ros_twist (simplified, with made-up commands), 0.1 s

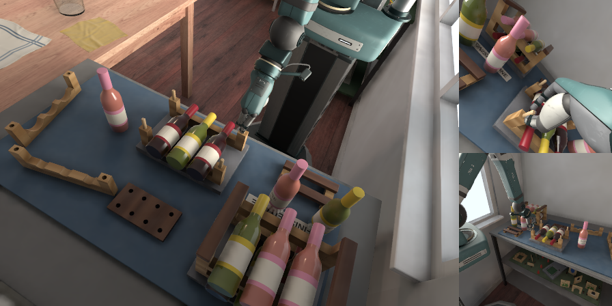R 524 34 931, 6 -10 -99, 98 19 4, 5, tips 15 32 124, 16 62 125, 6 44 68. Base. Camera 947 224 1427, -53 -27 -81, -61 78 13

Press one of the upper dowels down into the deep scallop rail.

twist: {linear: {x: 0.001, y: 0.000, z: 0.010}, angular: {x: 0.00, y: 0.00, z: 0.00}}
gripper: {position: 0.005}
thumb: {thumb_x: 0.000, thumb_y: 0.000, thumb_z: 0.000}
index: {index_x: 0.000, index_y: 0.000, index_z: 0.000}
middle: {middle_x: 0.000, middle_y: 0.000, middle_z: 0.000}
cmd_vel: {linear: {x: 0.000, y: 0.000}, angular: {z: 0.00}}
